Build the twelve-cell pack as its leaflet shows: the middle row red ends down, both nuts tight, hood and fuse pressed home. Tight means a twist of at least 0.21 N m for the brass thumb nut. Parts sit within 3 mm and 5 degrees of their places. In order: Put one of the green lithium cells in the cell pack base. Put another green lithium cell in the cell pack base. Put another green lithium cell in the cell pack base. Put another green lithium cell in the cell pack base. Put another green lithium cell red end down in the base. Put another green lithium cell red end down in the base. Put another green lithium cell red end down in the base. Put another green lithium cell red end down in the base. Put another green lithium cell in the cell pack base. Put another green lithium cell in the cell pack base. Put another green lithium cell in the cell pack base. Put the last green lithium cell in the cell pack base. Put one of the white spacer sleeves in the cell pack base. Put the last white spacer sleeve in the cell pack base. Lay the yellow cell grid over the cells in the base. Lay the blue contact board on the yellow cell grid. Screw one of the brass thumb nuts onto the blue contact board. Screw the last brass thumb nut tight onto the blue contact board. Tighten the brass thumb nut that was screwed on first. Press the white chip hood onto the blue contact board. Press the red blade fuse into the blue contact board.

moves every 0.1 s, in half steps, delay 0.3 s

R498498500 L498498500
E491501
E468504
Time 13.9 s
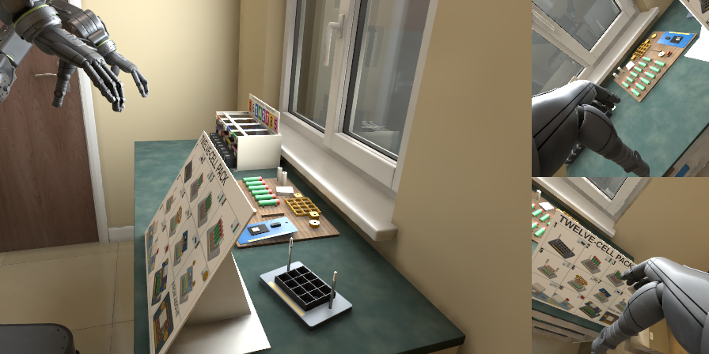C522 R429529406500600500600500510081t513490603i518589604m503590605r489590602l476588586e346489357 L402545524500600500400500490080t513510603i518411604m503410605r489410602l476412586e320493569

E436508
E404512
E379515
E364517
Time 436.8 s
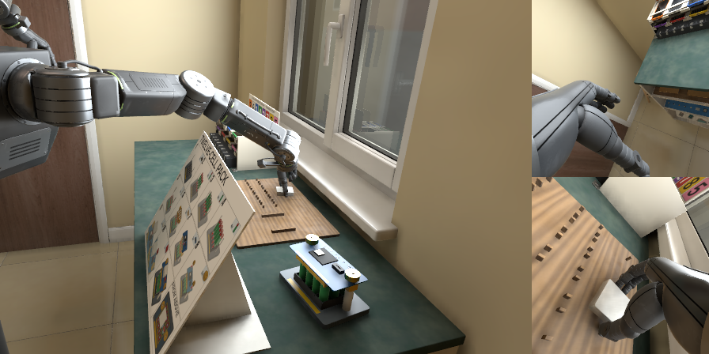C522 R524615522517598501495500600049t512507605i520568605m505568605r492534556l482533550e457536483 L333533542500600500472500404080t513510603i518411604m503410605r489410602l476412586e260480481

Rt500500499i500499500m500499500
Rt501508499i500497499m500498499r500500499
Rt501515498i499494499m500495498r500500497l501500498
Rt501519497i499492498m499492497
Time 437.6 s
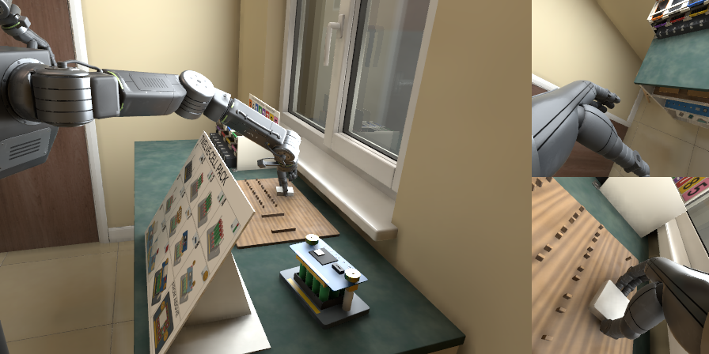C522 R524615522517598501495500600039t513511604i520563605m505563605r492534554l482533548e457536483 L333533542500600500472500404080t513510603i518411604m503410605r489410602l476412586e260480481

hold
Rr500500498l500500498
hold
R499488498
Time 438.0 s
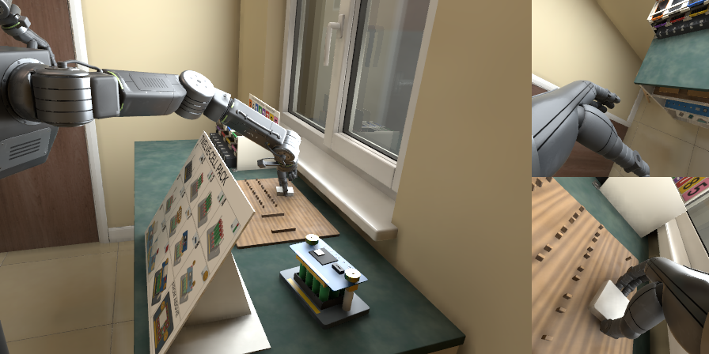C522 R524615522517598501495500600039t513511604i520562605m505562605r492533551l483533546e457536483 L333533542500600500472500404080t513510603i518411604m503410605r489410602l476412586e260480481

R499472498r500501498l500501499
R499450487500506500500
R502428471500514500500
R505416445500522500500e475420514
R507412417500532500500
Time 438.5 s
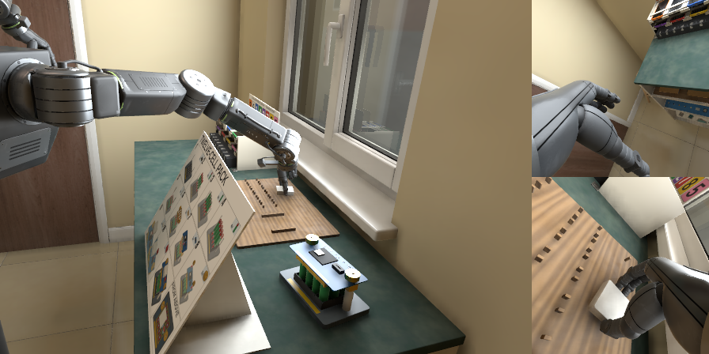C522 R524613522517598501495500600039t513511604i520562605m505562605r492534549l482533544e457535483 L333533542500600500472500404080t513510603i518411604m503410605r489410602l476412586e260480481

R510422391499538502500
R514438371499542502500t500519497r500501499l500501499
R515452361499542502500e501442488
R516462355499542502500
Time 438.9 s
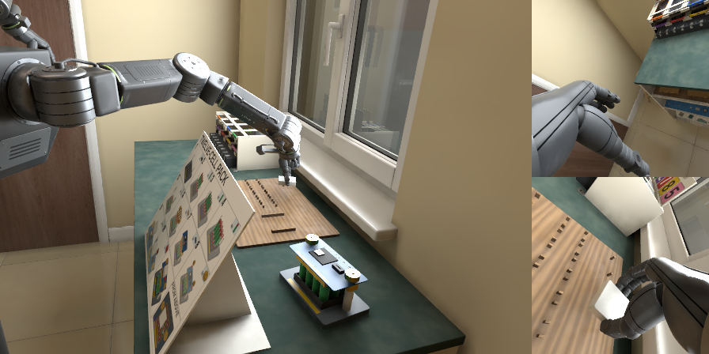C522 R525601515518598500505499600039t513511604i520562605m505562605r492534548l482534543e453524485 L333533542500600500472500404080t513510603i518411604m503410605r489410602l476412586e260480481

R515468352499542502500
R515472351499542502500
R515476351499542502500e529474471
R516480349500540500500e535478466
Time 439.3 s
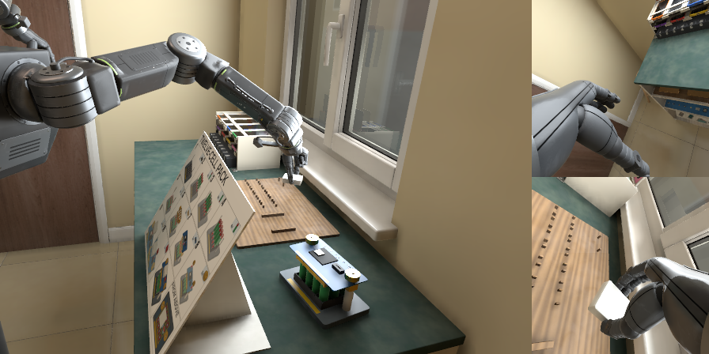C522 R527593495517599496527499596039t512511604i520562605m505562605r492535547l482535543e453514484 L333533542500600500472500404080t513510603i518411604m503410605r489410602l476412586e260480481

R518484349500540500500e540484463
R516490349499540502500e545490459
R516494349499538502500e548496455
R516496349500538500500e552500448
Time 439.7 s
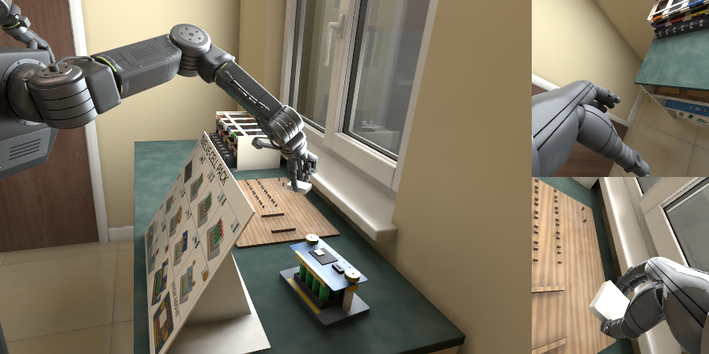C522 R530588471515599493549499587039t512511604i520562605m505562605r492535547l482535543e457510480 L333533542500600500472500404080t513510603i518411604m503410605r489410602l476412586e260481481

R515498351498536499500e553506444
R515500351498536499500e552508442
R516504355500538500500e550512441
R515510361500538500500e552520436
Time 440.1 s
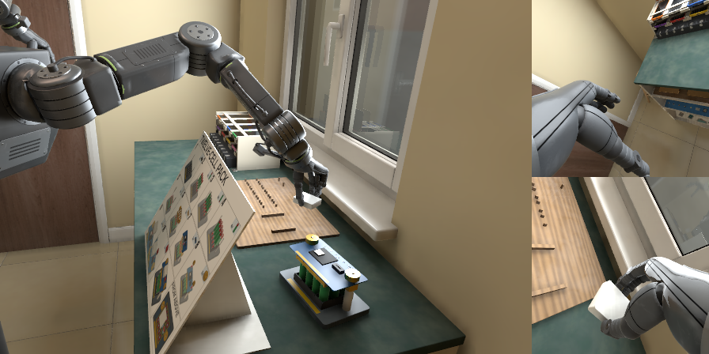C522 R532587450513599491564499577039t512511604i520562605m505562605r492535547l482535543e465508472 L333533542500600500472500404080t513510603i518411604m503410605r489410602l476412586e260480481

R513516373500536500500t502519497r499501500e547522438
R510520391500532500500e538520446
R506518419500526500500
R504510451
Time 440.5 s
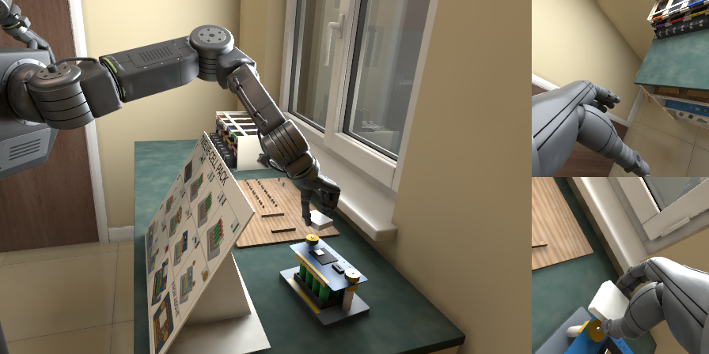C522 R536588424510599489580499560039t512511604i520562605m505562605r492535547l482535543e473510462 L333533542500600500472500404080t513510603i518411604m503410605r489410602l476412586e260480481

R500504477
hold
hold
hold
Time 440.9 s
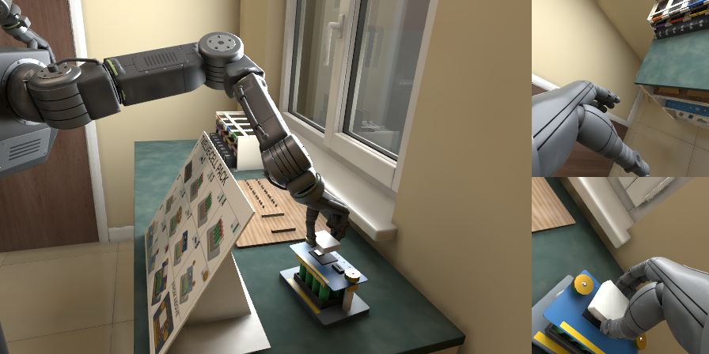C522 R537591410508599488588499547039t512511604i520562605m505562605r491536547l482535543e479513455 L333533541500600500472500404080t513510603i518411604m503410605r489410602l476412586e260480481

hold
hold
R499508498496500499500
R499518498495500496500
R498522499495500496500
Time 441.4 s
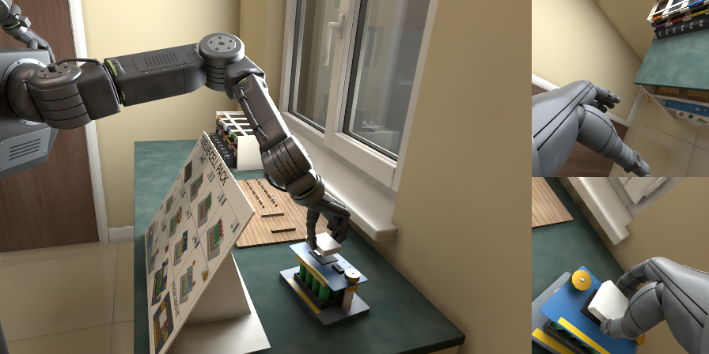C522 R537591409508599487589499546039t512511604i520562605m505562605r491536547l482535543e479513455 L333533542500600500472500404080t513510603i518411604m503410605r489410602l476412586e260480481

R498522499
R498520499
R498516499
R498510499
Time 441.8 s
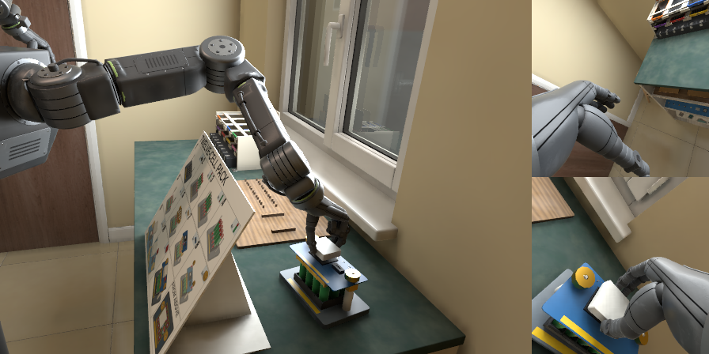C522 R538594409509598485589499546039t512511604i520562605m505562605r491536547l482535543e479515455 L333533542500600500472500404080t513510603i518411604m503410605r489410602l476412586e260480481

hold
hold
R499500498
hold
